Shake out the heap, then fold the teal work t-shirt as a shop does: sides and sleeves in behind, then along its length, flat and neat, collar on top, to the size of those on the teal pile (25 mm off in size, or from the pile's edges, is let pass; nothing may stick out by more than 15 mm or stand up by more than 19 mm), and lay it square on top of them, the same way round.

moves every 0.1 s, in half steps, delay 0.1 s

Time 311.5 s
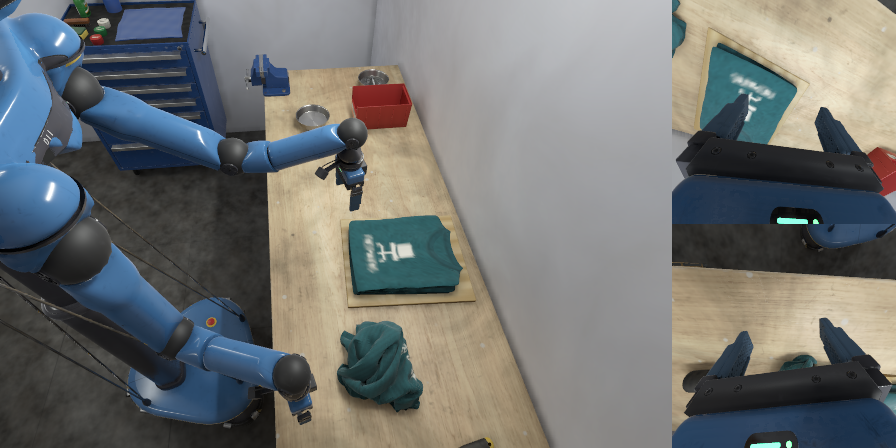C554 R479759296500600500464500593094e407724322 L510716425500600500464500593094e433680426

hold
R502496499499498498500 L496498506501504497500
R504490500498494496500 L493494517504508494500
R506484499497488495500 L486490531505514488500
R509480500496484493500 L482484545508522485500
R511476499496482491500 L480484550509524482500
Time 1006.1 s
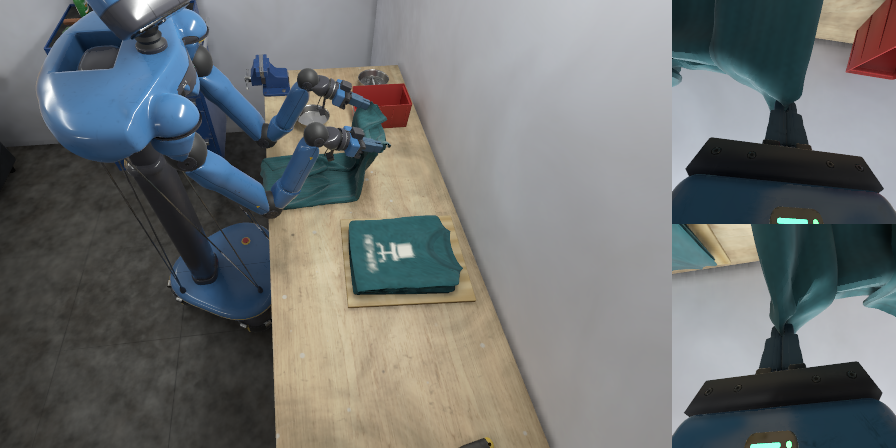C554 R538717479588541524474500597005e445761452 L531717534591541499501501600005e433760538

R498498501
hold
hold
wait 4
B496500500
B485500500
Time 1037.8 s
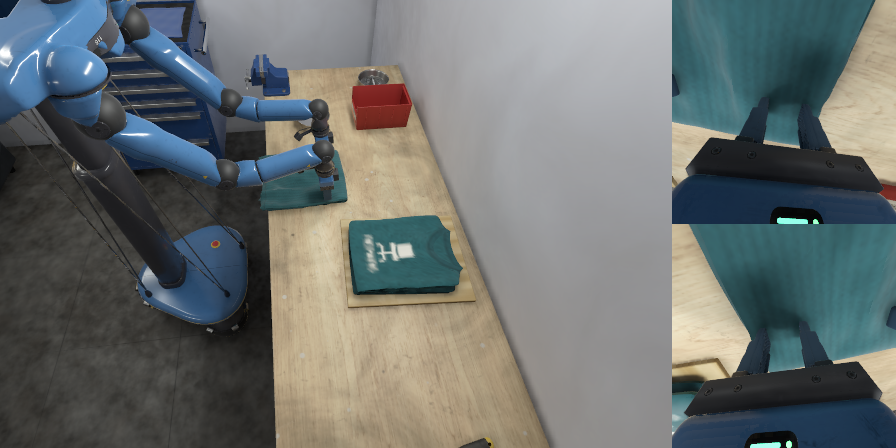C554 R495775478507599510487491599043e415721448 L491775522509599492487509599043e406717532

R493444495498484492500 L493444504505514491500
R491456495496476491508 L491458504506526490508
R491466495495470489500 L489468505507530492500
R492472493495468489506 L486472507507530492503
R488476490495470489500 L484476508509530491500
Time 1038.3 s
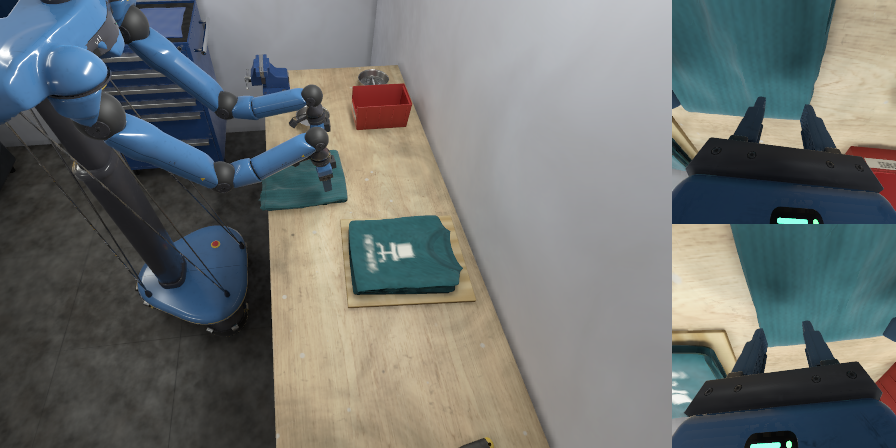C554 R494761477514599510470495595051e412723448 L489761523516599494505505600051e402720532

R486476489495470489504 L481478507509530491504
R483480488495470489500 L478478506507530492500
R481482489495470489503 L477480507506530490504
R481482489495470489500 L477482507508530489500
R481482489495470489504 L476484505509530491503
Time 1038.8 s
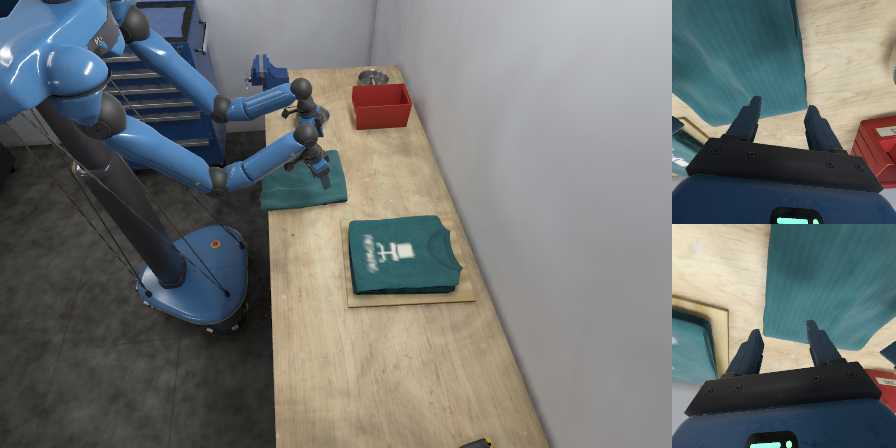C554 R490755474521597510443504582061e407728446 L484755525523597496534496594062e396726533

R481484489495470489500 L478484504507530492500
R481484489495470489504 L478484506507530492505
R482486491494470492500 L478486506510530493500
R482484491492470493505 L478484504510530493504
R480484490491470491500 L478484504511532495500
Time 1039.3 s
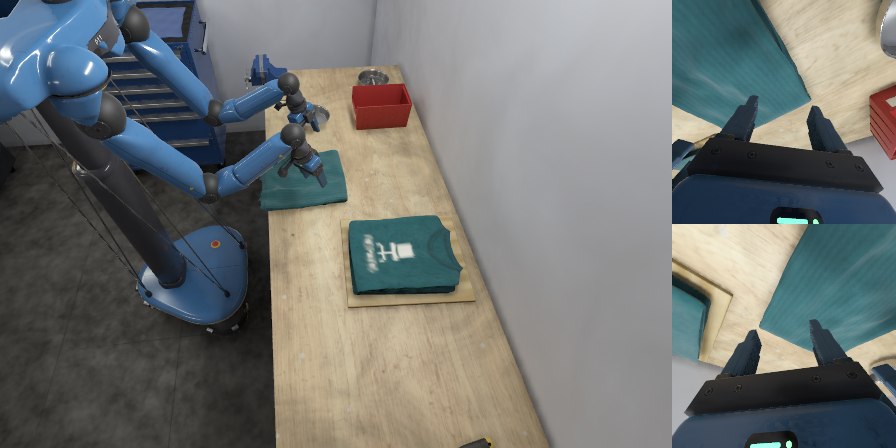C554 R485750471528595512423515562069e401731443 L478750526530595496558485580070e389730534

R480484490491470491504 L478486504511530495505
R480486490490470494500 L477486502511530495500
R480486490490470494505 L477486502511530495504
R478486491490470494500 L476486505512530497500
R476488492492470493504 L476486505512530497505
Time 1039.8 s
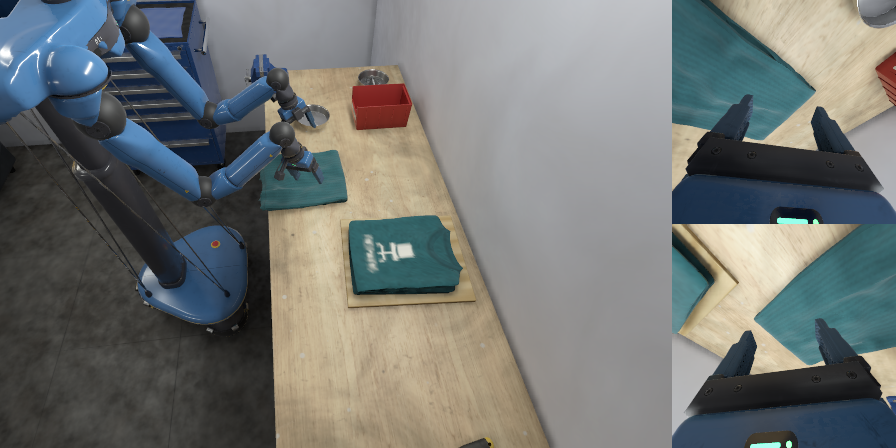C554 R479746469532594513410525536083e396734442 L471746527534594496578474557083e383733534

R478488491491470491500 L475488503511530495500
R477488489489470492505 L475490503511530495504
R475490490490470494500 L475488503511530495500
R476490492492470493500 L474490502509528496500
R481492494493476495500 L480492501507522496500
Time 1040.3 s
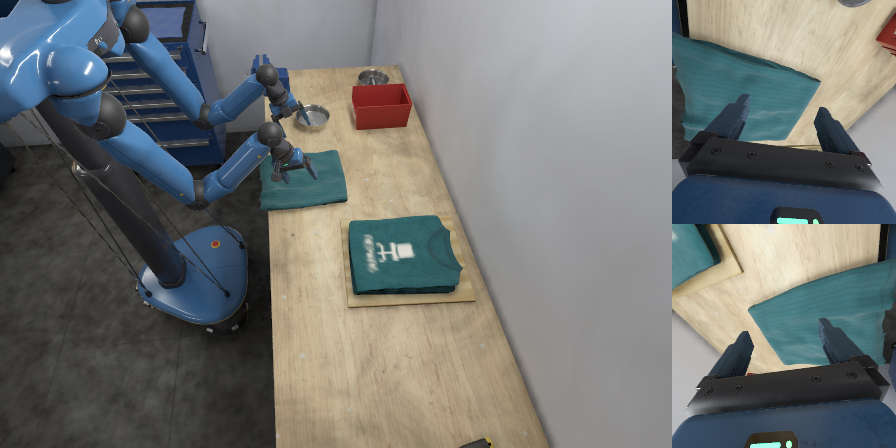C554 R473743466535593514406534506092e391736440 L464743529537593496589465529092e378736535

R486494494494484496500 L485496501505516497500
R492498497496492497500 L494498501504510498500
hold
hold
L500500500
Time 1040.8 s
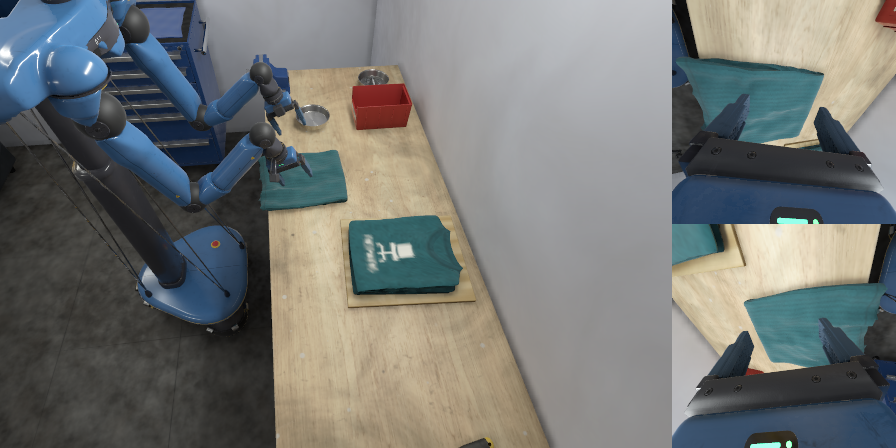C554 R469741465536592515408538491092e388737439 L461741529539592495591462515092e375737535

R500502500501500502496 L499502498501500502497
R496514502500500504500 L498514496500500504500
R495528504497500508484 L496528493500500509500
R494546510495500513500 L495546489501500515500
R494560514495498518473 L495558485500500518500
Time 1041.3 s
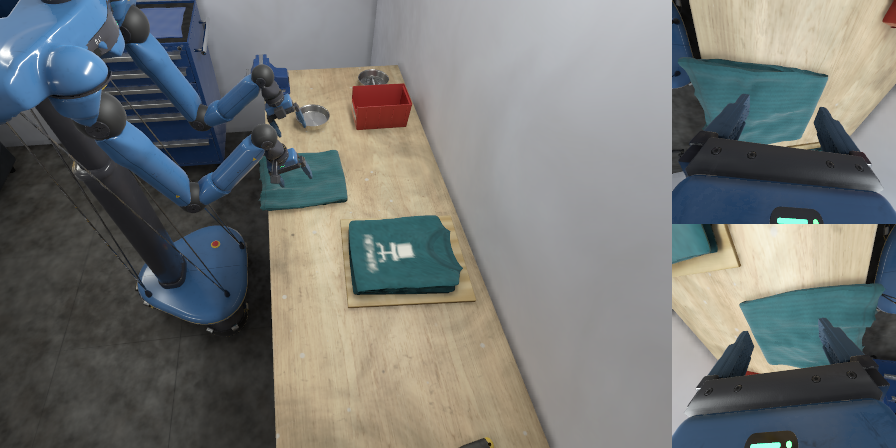C554 R469745465533593514407534491092e388738439 L461745528535593495593466515092e375737535

R492564515496498520500 L496562482499500521476
R490562516496500520493 L495564480499502521471
R491562518494500519500 L497562479501502520500
R491562518493498517497 L495562480502502517496
R493562512494498514500 L495562485503500514500
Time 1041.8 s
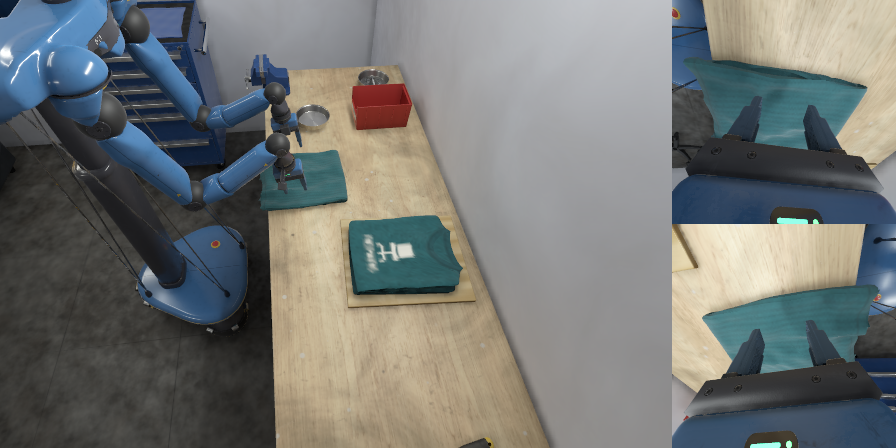C554 R467762470515598510402516489059e389737441 L460762523517598495598484514060e377736533

R495560507496500511500 L496560491502500513500
R497548504499500507500 L498548496500502509500
R498534501500500504500 L499534498
R500518500 L500518500500500500500
hold
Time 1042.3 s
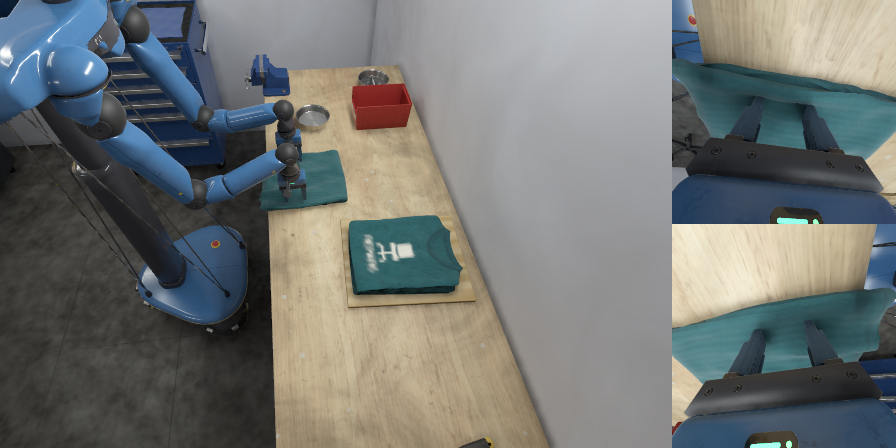C554 R466777472506600506401506488056e389737441 L459777521507600496599494513056e378736533

hold
hold
hold
hold
R497502499 L500502500
R497504499
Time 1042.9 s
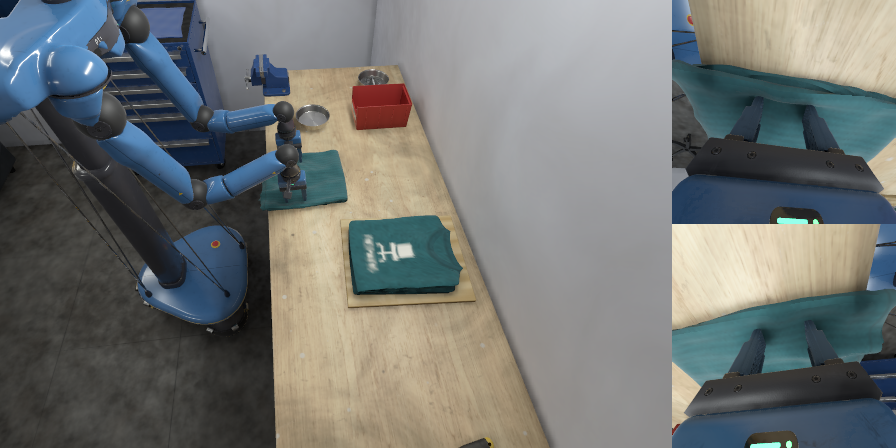C554 R466777472506600506401506488056e389737441 L459777521507600496599493513056e377736533

R500502500
L500502500
R500502500
R500504500 L500502500
hold
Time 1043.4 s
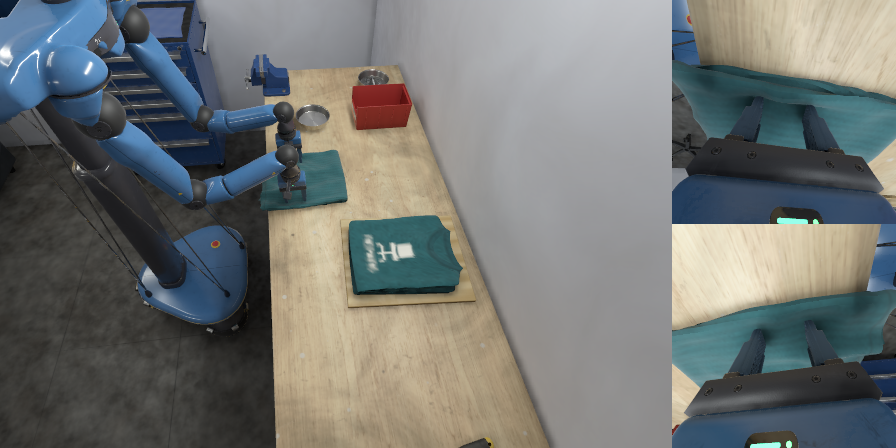C554 R466778472506600506401506488056e389737441 L459778521507600496599493513056e377736533

R497502499 L496502500
R491502500 L490502498
R486504498 L486502498
R481504498 L481504498
R479502497 L479504497
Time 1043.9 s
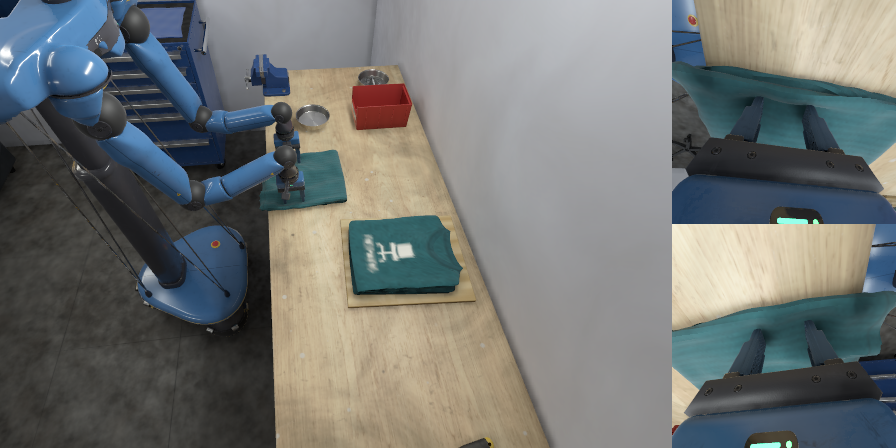C554 R464778471506600506401506488056e388737441 L457778520507600496599493513056e376736533

R477504498 L479502497
R479504497 L480504496
R481504498 L483504497
R487506500 L488504499
R493504499
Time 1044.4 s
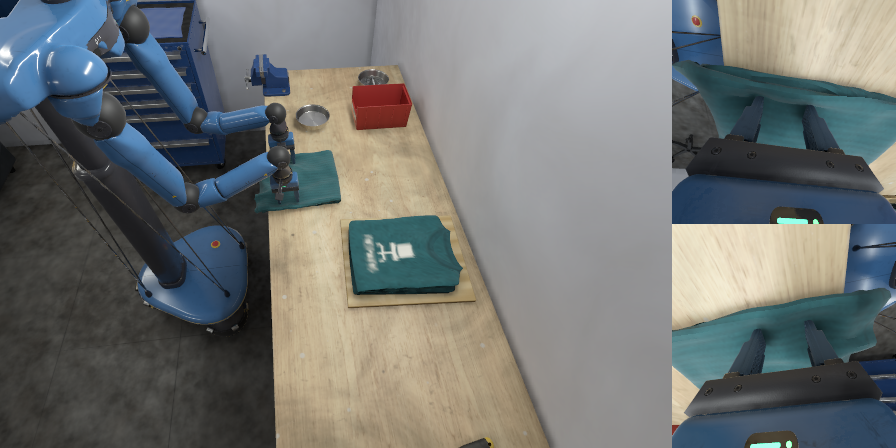C554 R459778471506600506401507488056e383739439 L452778520508600496599493513056e371738533

R497504499 L498504501
hold
hold
hold
hold
